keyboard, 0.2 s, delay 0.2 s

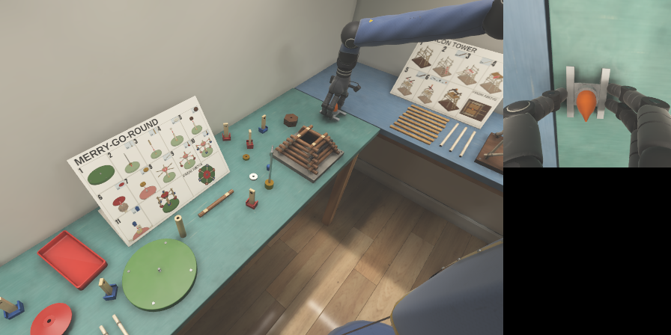R 386 755 1087, 0 100 0, -69 0 -72, 68, tips 0 -46 177, 15 44 178, -15 44 178. Base. Camera 783, 1 72 69, 100 -1 0

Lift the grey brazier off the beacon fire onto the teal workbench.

> f1 x15
